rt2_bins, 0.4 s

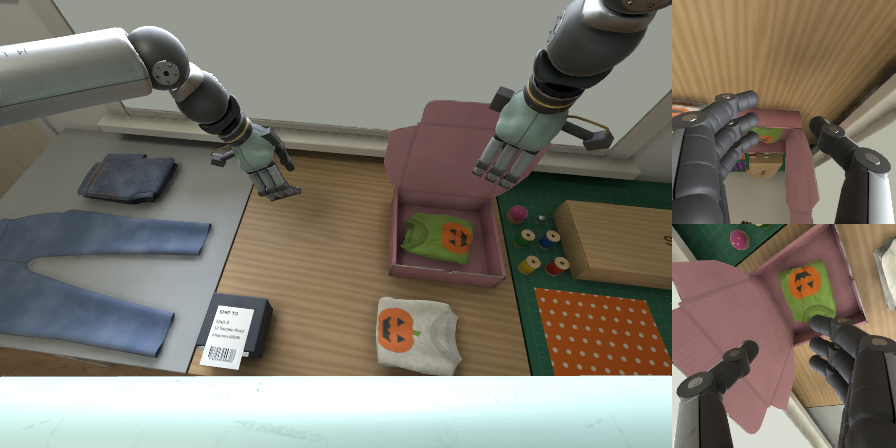R 502 -285 323, 22 -11 -97, -81 53 -25, 50, tips 0 -35 145, 23 33 146, 0 33 147, -23 33 147. L 563 104 202, 7 -45 -89, 100 -1 8, 50, tips 0 35 145, 23 -33 147, 0 -33 147, -23 -33 147. Base. Head 0 57. Camera 125 0 703, 54 0 -84, 0 -100 0

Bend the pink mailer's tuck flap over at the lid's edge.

0 136 130 144 118 119 160 155 128 128 128 128 128 128 128 128 128 128 128 128 138 95 141 86 128 152 154 128 128 128 128 128 128 128 128 128 128 128 128 128 128 128 128 128
